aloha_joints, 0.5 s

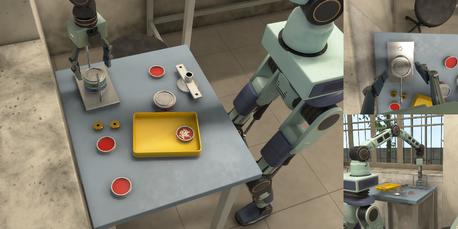R joints 13 58 -5 61 4 61 54, 653 -173 100, 0 -1 -100, -95 -32 0, 92. Torso joints 404. Base. Camera 733 699 929, -24 -58 -78, -95 32 5
[0.229, 1.011, -0.079, 1.071, 0.072, 1.056, 0.944, 0.67, 0.404, 0.000, 0.000, 0.000]

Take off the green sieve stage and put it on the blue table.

[0.229, 1.018, -0.079, 1.072, 0.073, 1.049, 0.943, 0.67, 0.404, 0.000, 0.000, 0.000]
